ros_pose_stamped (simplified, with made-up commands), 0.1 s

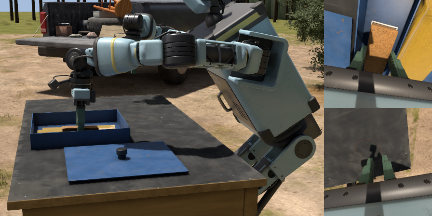R 422 -288 936, 1 0 -100, 1 -100 0, 20. L 649 309 849, 4 10 -99, 9 -99 -10, 49. Base. Camera 625 1701 1223, -16 -96 -22, -99 16 1
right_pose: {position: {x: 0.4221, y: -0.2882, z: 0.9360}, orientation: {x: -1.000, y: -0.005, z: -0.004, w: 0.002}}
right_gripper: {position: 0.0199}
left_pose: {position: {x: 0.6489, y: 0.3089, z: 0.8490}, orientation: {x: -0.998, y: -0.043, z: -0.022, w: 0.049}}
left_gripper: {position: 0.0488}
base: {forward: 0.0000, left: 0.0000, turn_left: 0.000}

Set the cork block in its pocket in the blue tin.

right_pose: {position: {x: 0.4220, y: -0.2881, z: 0.9359}, orientation: {x: -1.000, y: -0.005, z: -0.004, w: 0.002}}
left_pose: {position: {x: 0.6461, y: 0.3059, z: 0.8470}, orientation: {x: -0.998, y: -0.043, z: -0.015, w: 0.038}}
left_gripper: {position: 0.0388}
